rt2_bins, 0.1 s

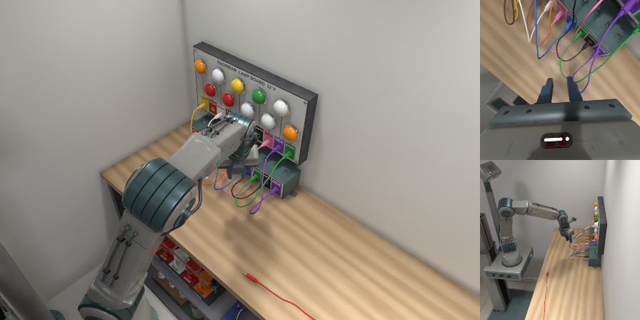R 518 60 182, 18 20 -96, 75 -67 0, 27. Base. Camera -45 -487 960, 53 51 -68, 69 -72 1

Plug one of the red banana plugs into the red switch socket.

0 117 111 124 127 128 147 192 128 128 128
